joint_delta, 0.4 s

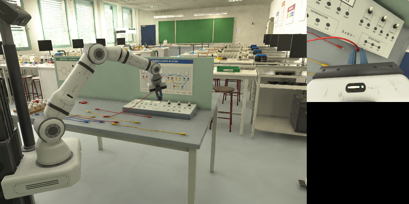R joints -22 34 78 12 48 -65, 685 285 141, 26 27 -93, 96 -20 20, 11. Torso joints 432. Base. Camera 259 -1012 525, 27 92 -29, 96 -29 -3

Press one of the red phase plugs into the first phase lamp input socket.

R493599399700438536490 B500500500
